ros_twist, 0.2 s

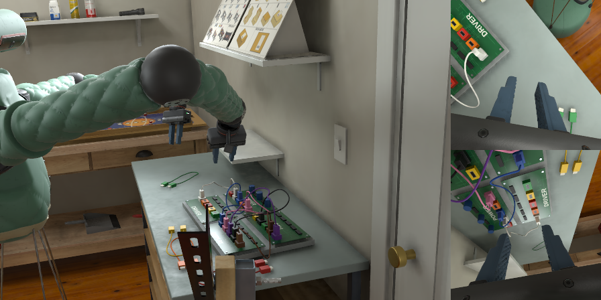R 711 -75 271, 2 53 -85, -100 4 0, 42. L 645 344 233, -23 -36 -90, -60 79 -16, 26. Base. Camera 262 -1561 745, 28 92 -28, 95 -31 -5

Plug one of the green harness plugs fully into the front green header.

right_twist: {linear: {x: -0.080, y: 0.133, z: 0.009}, angular: {x: 0.14, y: -0.04, z: -0.04}}
right_gripper: {position: 0.045}
left_twist: {linear: {x: -0.002, y: 0.194, z: -0.137}, angular: {x: -0.15, y: 0.35, z: 0.12}}
left_gripper: {position: 0.026}
cmd_vel: {linear: {x: 0.000, y: 0.000}, angular: {z: 0.00}}
